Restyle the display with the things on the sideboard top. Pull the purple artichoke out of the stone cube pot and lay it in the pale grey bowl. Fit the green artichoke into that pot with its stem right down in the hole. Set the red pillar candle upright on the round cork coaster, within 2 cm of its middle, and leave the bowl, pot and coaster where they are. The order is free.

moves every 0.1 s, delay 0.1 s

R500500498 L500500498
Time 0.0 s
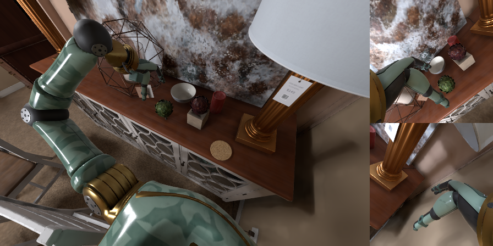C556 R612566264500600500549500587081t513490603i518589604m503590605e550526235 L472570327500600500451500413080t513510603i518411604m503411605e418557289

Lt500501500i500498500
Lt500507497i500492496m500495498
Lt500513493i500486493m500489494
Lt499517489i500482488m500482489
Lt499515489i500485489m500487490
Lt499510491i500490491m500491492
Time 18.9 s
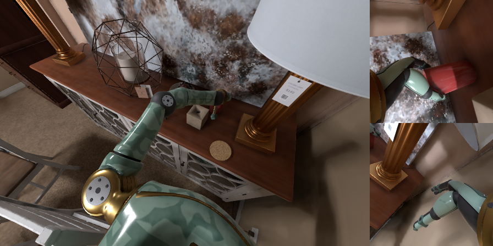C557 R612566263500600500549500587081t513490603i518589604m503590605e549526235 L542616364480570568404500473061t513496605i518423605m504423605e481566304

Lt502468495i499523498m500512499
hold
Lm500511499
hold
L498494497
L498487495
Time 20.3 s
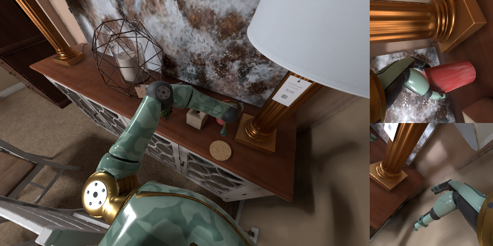C556 R612566263500600500549500587081t513490603i518589604m503590605e549526235 L547609337481570569404500473059t514496605i517424605m503424605e482554300

L489500450
L487500451
L486500454
L486500459t499468495e509497493
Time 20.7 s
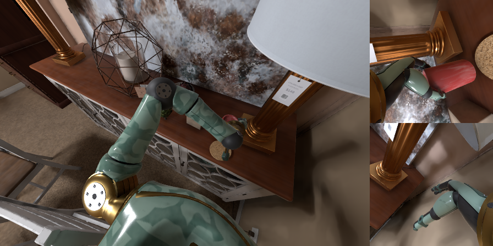C557 R612566263500600500549500587081t513490603i518589604m503590605e549526235 L543609315481570569404500473059t514496605i517424605m503424605e484549297

L488500468
L491500478
L494500488
hold
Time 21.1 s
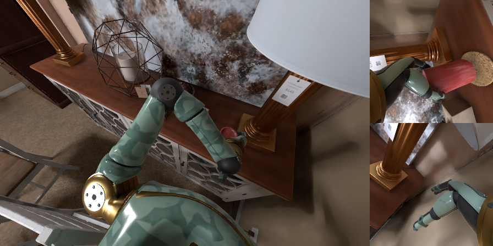C556 R612566264500600500549500587081t513490603i518589604m503590605e549526235 L539609302481570569404500473059t513496605i517424605m503424605e487548294

hold
hold
hold
hold
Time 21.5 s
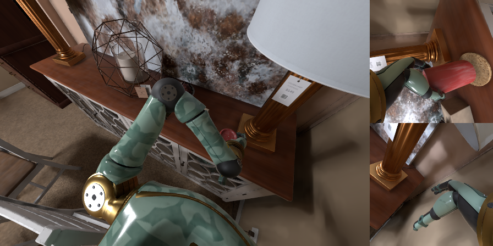C556 R612566264500600500549500587081t513490603i518589604m503590605e549526235 L539609300480570568404500473059t513495605i517424605m503424605e487548294

hold
L499499500
hold
hold
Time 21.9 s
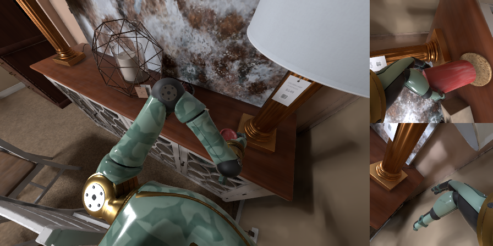C556 R612566263500600500549500587081t513490603i518589604m503590605e549526235 L539609301480570568404500473059t513495605i517424605m503424605e488548294

hold
L497505496
L496511494
L497512496
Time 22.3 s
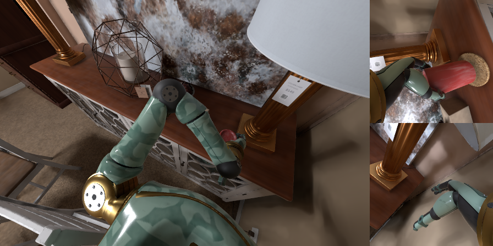C556 R612566263500600500549500587081t513490603i518589604m503590605e549526235 L538611300480570568404500473059t513495605i517424605m503424605e488548293

L498510498
L499505499
L498501499
hold
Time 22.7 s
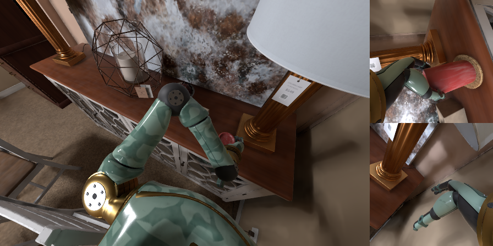C556 R612566264500600500549500587081t513490603i518589604m503590605e549526235 L538615299480570568404500473059t512495605i517424605m503424605e490551294

hold
L499500499t500476497i500516499m500508499
Lt500492500i500505500m500503500
L498499499t500501500i500499500m500499500
L499499498t500502500i500498500m500498500
L499499498t500502500i500497500m500497500
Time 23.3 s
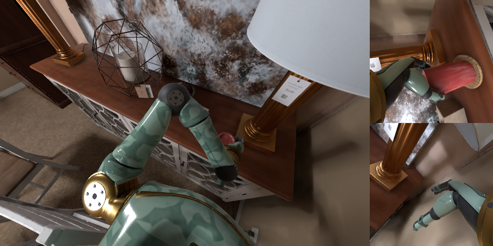C556 R612566264500600500549500587081t513490603i518589604m503590605e549526235 L538615299480570568404500473063t512498605i517422605m503423605e490551294

Lt500503500i500496500m500496500
Lt500511499i500492500m500489500
Li500494500m500492500
Lt501507499i500495500
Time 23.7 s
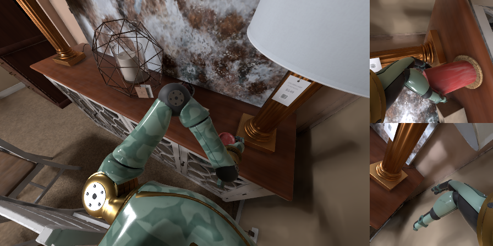C556 R612566264500600500549500587081t513490603i518589604m503590605e549526235 L538615299480570568404500473077t512505604i517415605m503415606e491550293

hold
hold
hold
hold
L500491492t500504498i500493497m500495498
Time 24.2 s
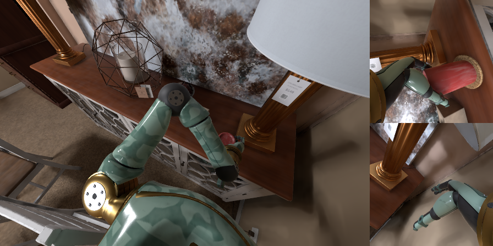C556 R612566264500600500549500587081t513490603i518589604m503590605e549526236 L538615299480570568404500473080t513509604i517414605m503413605e491550293

L502482486t500511494i500487493m500487493
L500476484t498512494i500487493
L496474486i500489493e494489497
L488479495498499499500t500504497
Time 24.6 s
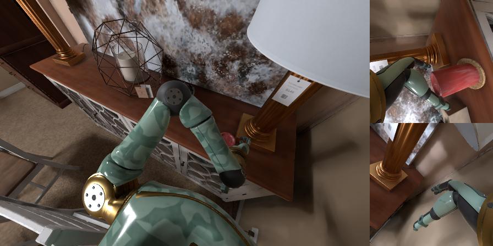C556 R612566264500600500549500587081t513490603i518589604m503590605e549526235 L539608294481570568404500473080t513517600i517407602m503403600e490546290

L481485507496497497500
L475490516493494495500
L471494522489492494500
L465496529488491493500
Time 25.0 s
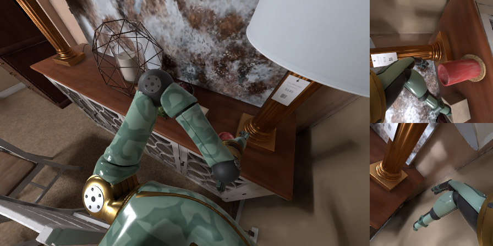C556 R612566264500600500549500587081t513490603i518589604m503590605e549526236 L532601297481576563405502468080t513521597i517400597m503400598e480542295

L460498534488491493500e438513521
L458499535489491493500e434519515
L457499535489491494500e435522505
L457499535489491494500e439524496
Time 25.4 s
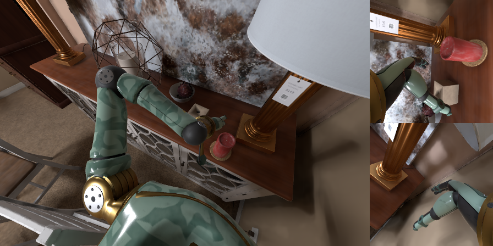C556 R612566264500600500549500587081t513490603i518589604m503590605e549526235 L516600310483588544411505456080t513521597i517400597m503400598e453547303

L458499536489491494500e445526490
L458498536489491494500
L458499536490491494500
L459499537490491494500
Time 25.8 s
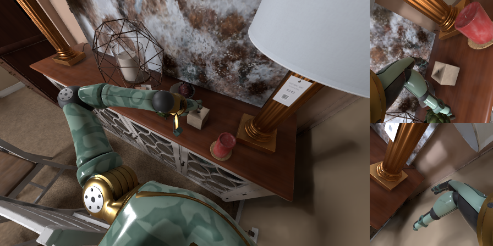C556 R612566264500600500549500587081t513490603i518589604m503590605e550526235 L498600326488596525418505443080t513521597i517400597m503400598e428558299

L459499536489492494500
L461499534490492495500
L465499531491492495500
L473499523494494496500
